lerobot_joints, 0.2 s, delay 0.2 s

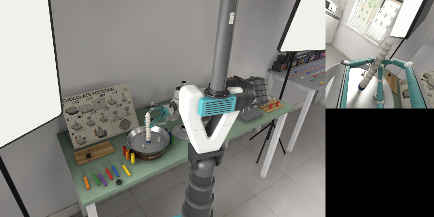R joints 55 29 -75 96 146 -61 -1, 342 177 177, -56 83 -3, 83 56 2, 22, tips 0 -25 199, 11 9 197, -12 9 197. Torso joints 389. Base. Camera -665 384 907, 82 -24 -52, -28 -96 1
{"j1.pos": 54.5, "j2.pos": 29.3, "j3.pos": -74.5, "j4.pos": 96.5, "j5.pos": 146.2, "j6.pos": -61.0, "j7.pos": -0.6, "grip.pos": 13, "thumb_x.pos": 0.0, "thumb_y.pos": -24.5, "thumb_z.pos": 199.3, "index_x.pos": 10.6, "index_y.pos": 8.9, "index_z.pos": 197.3, "middle_x.pos": -11.5, "middle_y.pos": 8.5, "middle_z.pos": 197.4, "t1.pos": 388.6, "forward.pos": 0.0, "left.pos": 0.0, "turn_left.pos": 0.0}

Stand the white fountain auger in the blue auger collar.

{"j1.pos": 54.0, "j2.pos": 29.1, "j3.pos": -74.4, "j4.pos": 96.1, "j5.pos": 146.0, "j6.pos": -61.2, "j7.pos": -0.8, "grip.pos": 4, "thumb_x.pos": 0.0, "thumb_y.pos": -6.0, "thumb_z.pos": 193.8, "index_x.pos": 9.1, "index_y.pos": -1.6, "index_z.pos": 195.0, "middle_x.pos": -9.3, "middle_y.pos": -2.4, "middle_z.pos": 195.1, "t1.pos": 388.8, "forward.pos": -0.1, "left.pos": 0.1, "turn_left.pos": 0.0}
